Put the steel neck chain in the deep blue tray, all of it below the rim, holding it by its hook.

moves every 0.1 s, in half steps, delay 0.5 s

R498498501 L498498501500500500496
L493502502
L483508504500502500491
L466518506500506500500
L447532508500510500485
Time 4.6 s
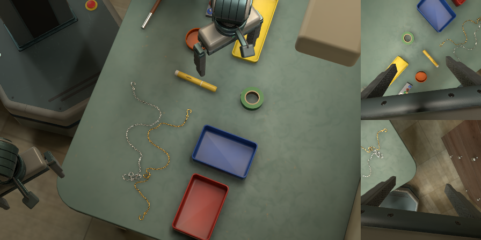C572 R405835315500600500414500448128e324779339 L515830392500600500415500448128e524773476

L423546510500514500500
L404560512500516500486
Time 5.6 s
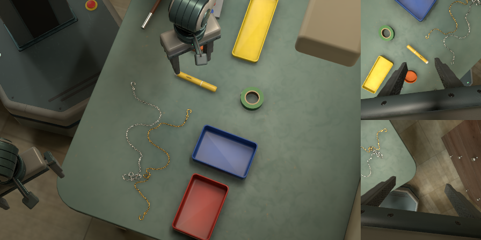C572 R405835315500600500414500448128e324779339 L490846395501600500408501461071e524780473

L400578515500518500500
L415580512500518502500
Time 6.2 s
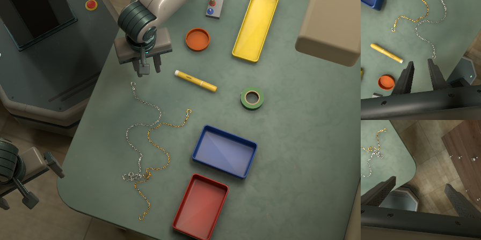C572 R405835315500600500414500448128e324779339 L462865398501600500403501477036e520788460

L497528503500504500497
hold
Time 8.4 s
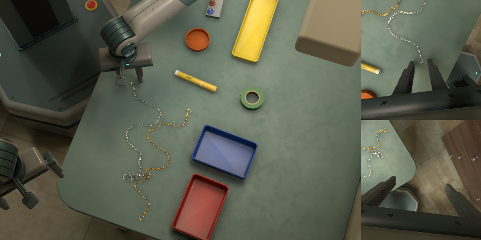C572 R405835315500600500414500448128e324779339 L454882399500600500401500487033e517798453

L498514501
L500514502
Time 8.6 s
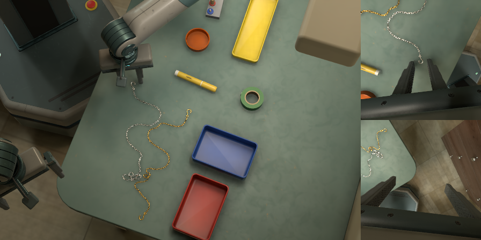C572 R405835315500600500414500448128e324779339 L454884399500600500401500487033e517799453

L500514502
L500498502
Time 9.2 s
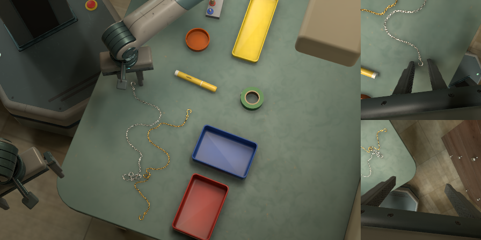C572 R405835315500600500414500448128e324779339 L454887399500600500401500487033e517801453

hold
L500498502500500500467
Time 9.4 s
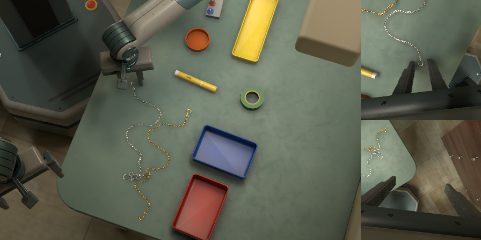C572 R405835315500600500414500448128e324779339 L454887399500600500401500487033e517801453

hold
hold
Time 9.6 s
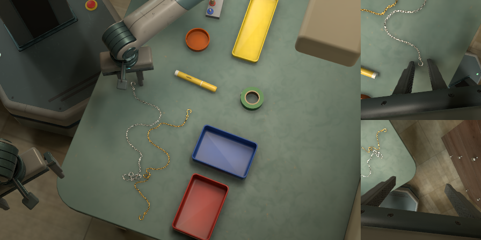C572 R405835315500600500414500448128e324779339 L454887399500600500401500487033e517801453

hold
hold
L500494500
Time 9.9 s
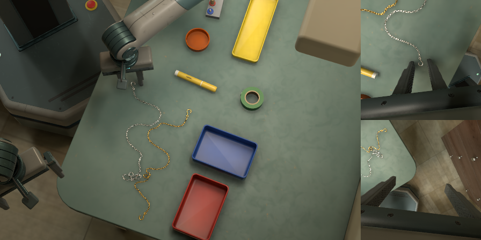C572 R405835315500600500414500448128e324779339 L454887399500600500401500487012e517801453

L503488497
L512472486
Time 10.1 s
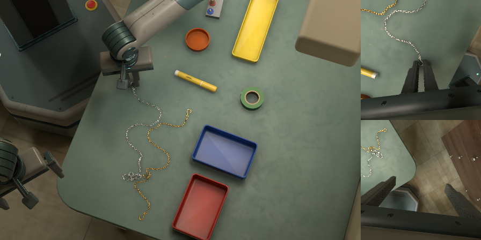C572 R405835315500600500414500448128e324779339 L454886399500600500401500487011e517801453

L518454476
L526430459498500500500
L532410446496498499500
L532394436494496499500
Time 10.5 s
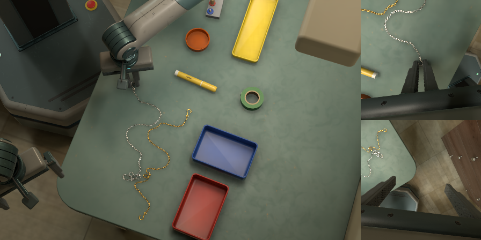C572 R405835315500600500414500448128e324779339 L454886399500600500401500487011e517800453

L528386429492492498500
L516380428490490498500e482434479
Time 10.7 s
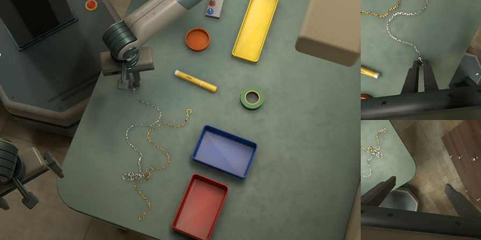C572 R405835315500600500414500448128e324779339 L456883397500600500401500487011e517799453

L505374427490490500500e476432473
L495372427488490499500e470428470
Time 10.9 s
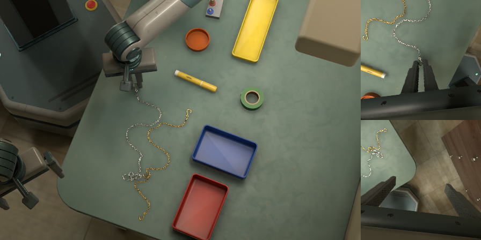C572 R405835315500600500414500448128e324779339 L458877393500600499401500487011e517795453

L489370427488490499500
L483372428488488499500
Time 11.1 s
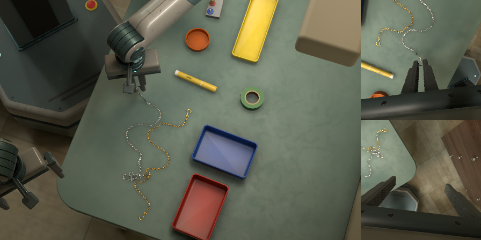C572 R405835315500600500414500448128e324779339 L461868387501600498401500485011e516790452

L476374428488488499500
L472376427488488499500
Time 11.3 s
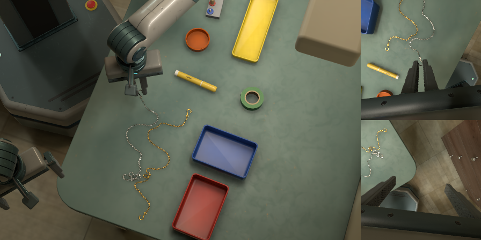C572 R405835315500600500414500448128e324779339 L462858381501600495402500482011e514784450

L468376428488490499500
L471376427488490499500
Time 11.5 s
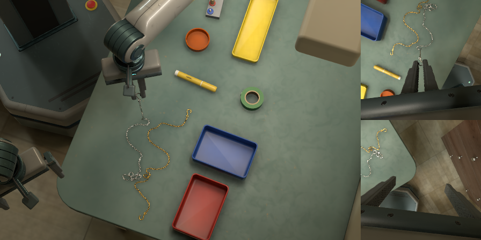C572 R405835315500600500414500448128e324779339 L461847375501600492402500479011e512778448

L472376427488490499500
L480374429488488499500
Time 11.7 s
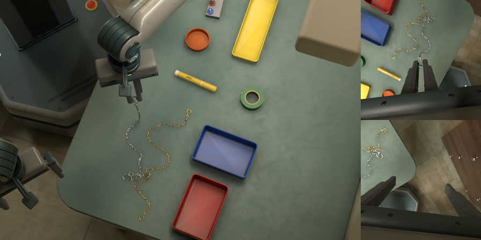C572 R405835315500600500414500448128e324779339 L459837369502599489403499476011e509773445

L486372431488488499500e434436467
L493368436487488501500
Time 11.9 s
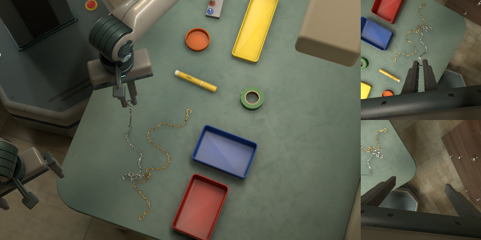C572 R405835315500600500414500448128e324779339 L457827362502599486404498473011e504768441

L493366443485488501500
L493362451485488501500
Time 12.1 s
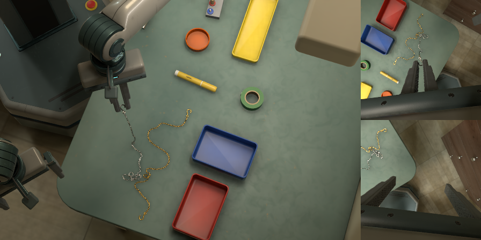C572 R405835315500600500414500448128e324779339 L455817356503599483405498470011e499763438

L492360459485488501500
L491358469485488501500
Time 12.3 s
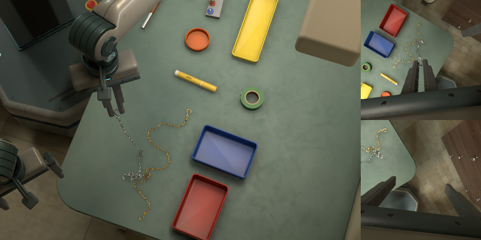C572 R405835315500600500414500448128e324779339 L453807350503598480406497467011e494758435

L491356479485488501500
L493354488485488501500
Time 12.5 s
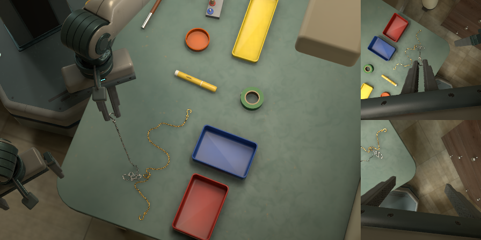C572 R405835315500600500414500448128e324779339 L453796345504597477407495464011e489752433

L496354493485488501500
L497362497485488501500
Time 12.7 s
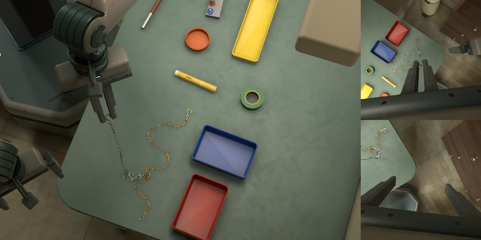C572 R405835315500600500414500448128e324779339 L452785341504596474408493461011e483747432

L498376500487490501500
L498404501489492502500
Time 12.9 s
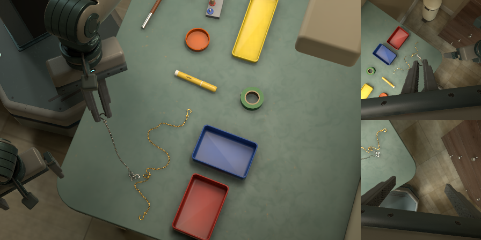C572 R405835315500600500414500448128e324779339 L451773338505595470409491458011e478742432

L500432502492494500500
L500462502
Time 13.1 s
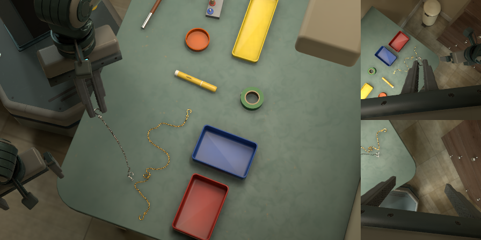C572 R405835315500600500414500448128e324779339 L451761337505594467411489456011e472736432

L501482502
hold
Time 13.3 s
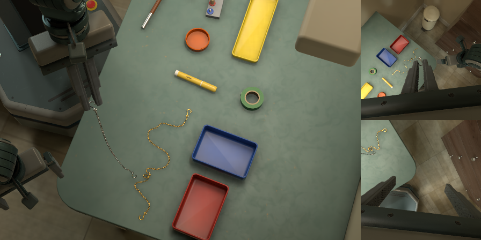C572 R405835315500600500414500448128e324779339 L450750337506593464412487453011e466731432

hold
hold
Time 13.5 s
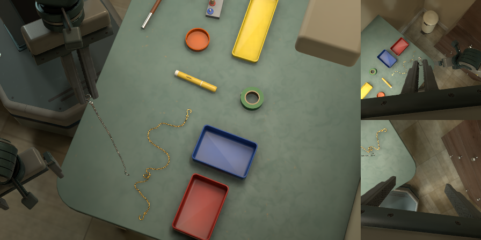C572 R405835315500600500414500448128e324779339 L450744337506592462413486452011e462729432

hold
hold
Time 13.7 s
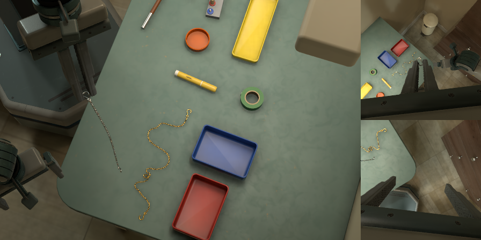C572 R405835315500600500414500448128e324779339 L450742337507592461414486452011e461728432

L501498506
hold
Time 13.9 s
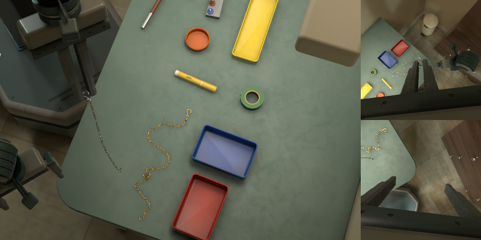C572 R405836315500600500414500448128e324779339 L450742337507592461414486452011e460728432

L502498507
hold
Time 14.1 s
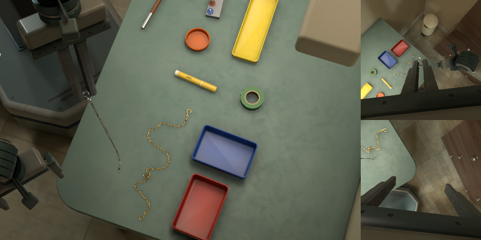C572 R405835315500600500414500448128e324779339 L450742337507592461414486452011e460728432

hold
hold
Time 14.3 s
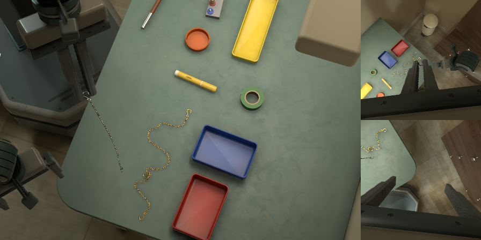C572 R405835315500600500414500448128e324779339 L450742337507592461414486452011e460728433

hold
hold
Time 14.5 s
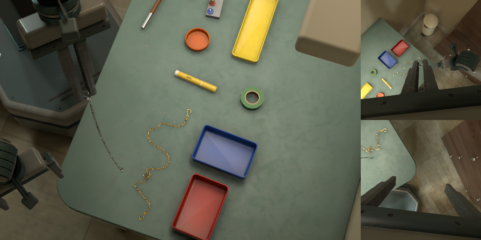C572 R405835315500600500414500448128e324779339 L450742337507592461414486452011e461728433

hold
hold
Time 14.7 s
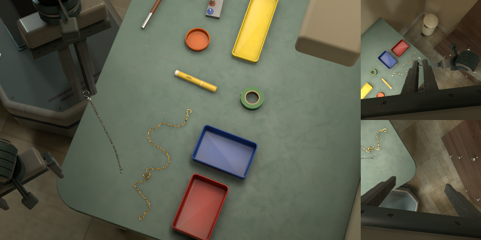C572 R405835315500600500414500448128e324779339 L450742337507592461414486452011e461728433

hold
hold
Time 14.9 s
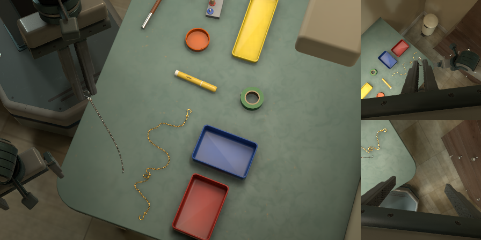C572 R405835315500600500414500448128e324779339 L450742337507592461414486452011e461728433

hold
hold
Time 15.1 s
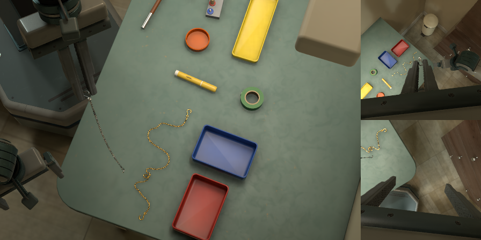C572 R405835315500600500414500448128e324779339 L450742337507592461414486452011e461728433

hold
hold
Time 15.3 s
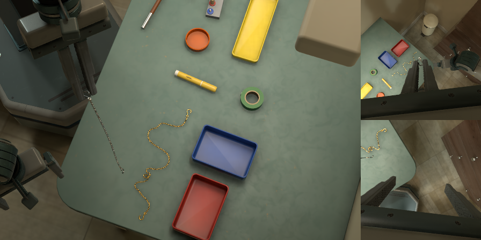C572 R405835315500600500414500448128e324779339 L450742337507592461414486452011e461728433

hold
hold
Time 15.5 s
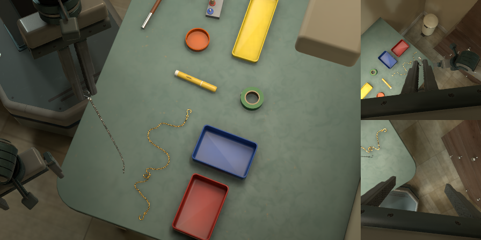C572 R405835315500600500414500448128e324779339 L450742337507592461414486452011e461728433

hold
hold
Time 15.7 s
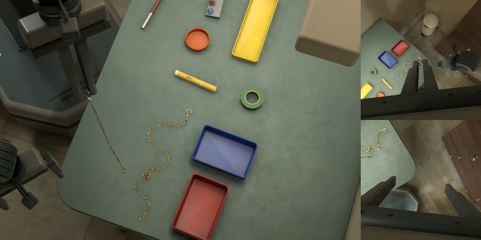C572 R405835315500600500414500448128e324779339 L450742337507592461414486452011e461728433

hold
hold
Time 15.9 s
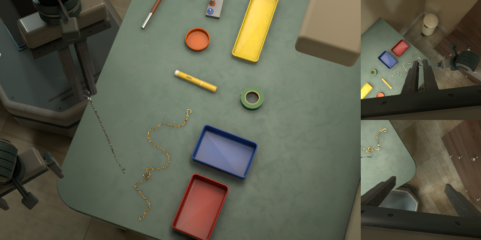C572 R405835315500600500414500448128e324779339 L450742337507592461414486452011e461728433

hold
hold
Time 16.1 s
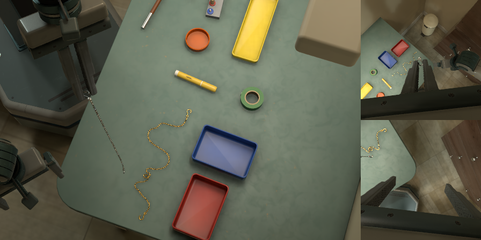C572 R405835315500600500414500448128e324779339 L450742337507592461414486452011e461728433

hold
L508498508
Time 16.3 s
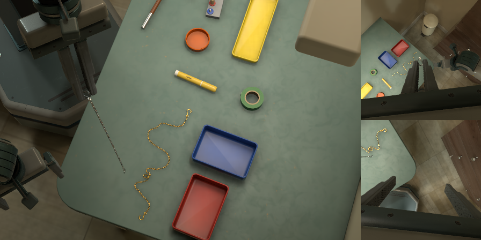C572 R405835315500600500414500448128e324779339 L450742337507592461414486452011e461728433

L518498511
L535498515499500498500
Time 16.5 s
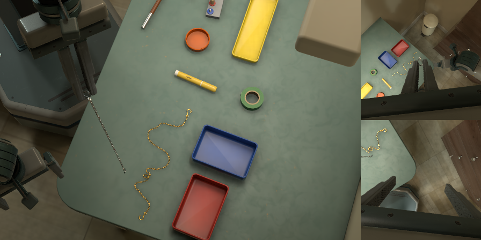C572 R405835315500600500414500448128e324779339 L450742337507592461414486452011e461728433

L555500520499498496500
L578500525499498494500
L596500530499498494500
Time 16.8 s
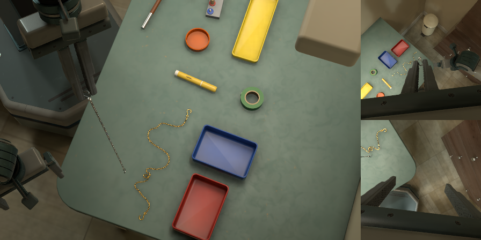C572 R405835315500600500414500448128e324779339 L450742337507592461414486452011e461728433

L609500533500498492500
L617500535498498491500
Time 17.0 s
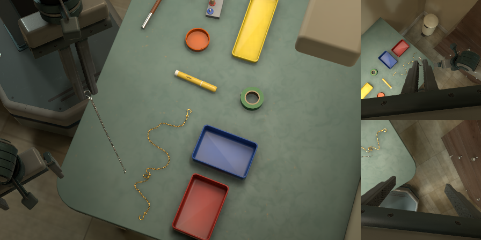C572 R405835315500600500414500448128e324779339 L452741337507592461414486452011e463728434

L619500537498498489500
L619500537498498489500
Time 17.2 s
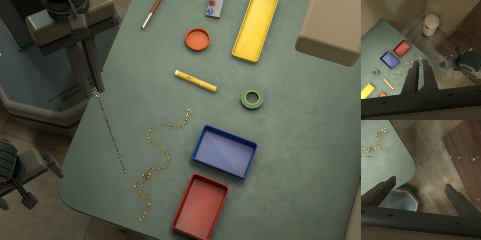C572 R405835315500600500414500448128e324779339 L456742339509591460414487451011e466728435

L619500537498498489500
L619500535498498489500
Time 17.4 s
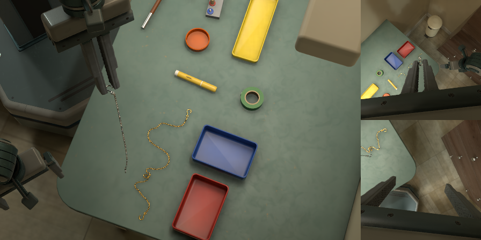C572 R405835315500600500414500448128e324779339 L464742341510591460414488451011e471728438

L613500534498498489500
L603500532498498491500
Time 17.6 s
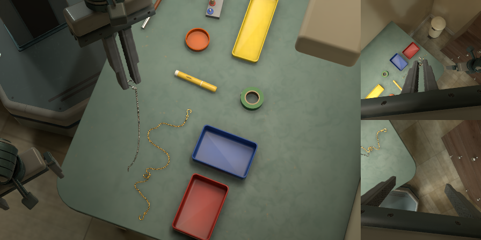C572 R405835315500600500414500448128e324779339 L474742343513591460414490450011e476729441

L584502527499498494500
L567510522499498494500
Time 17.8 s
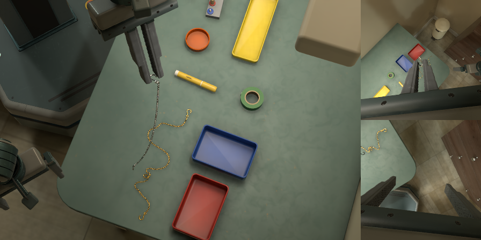C572 R405835315500600500414500448128e324779339 L484742346516590460414493450011e480730444

L543530517503498497500
L524556510504498499500e534526511
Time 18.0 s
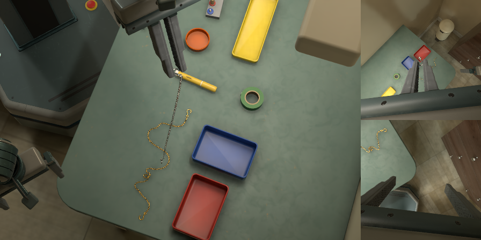C572 R405835315500600500414500448128e324779339 L493742348518589459414495450011e484731447

L511588507507500504500
L505616503509500506500
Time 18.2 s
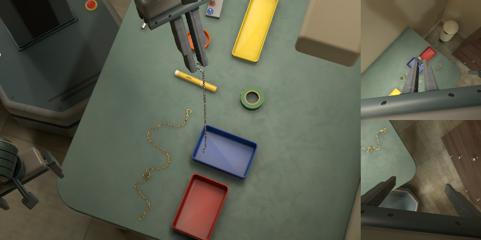C572 R405835315500600500414500448128e324779339 L502742351521589459414497449011e487732449

L503636503513500507500
L504642501512500509500
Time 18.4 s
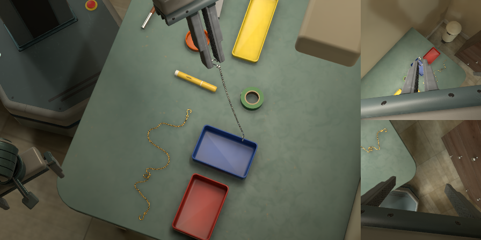C572 R405835315500600500414500448128e324779339 L507743352522589459414498449011e489733450

L504646501514500510500
L504646499514500510500
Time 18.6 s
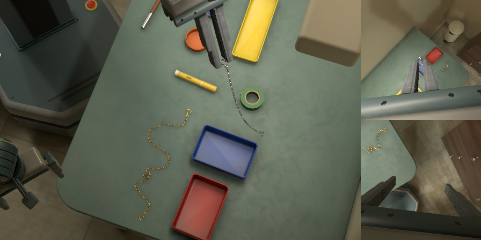C572 R405835315500600500414500448128e324779339 L509748353523589461414499448011e493735451

L506646499513500507500
L506646499513500507500
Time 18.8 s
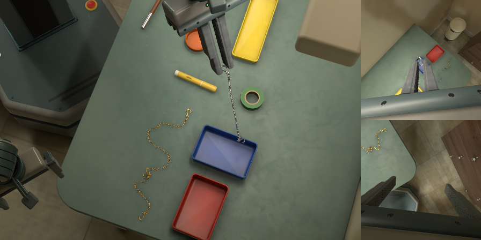C572 R405835315500600500414500448128e324779339 L510758353521590463414499448011e498740452

L506648499513500507500
L506648499513500507500
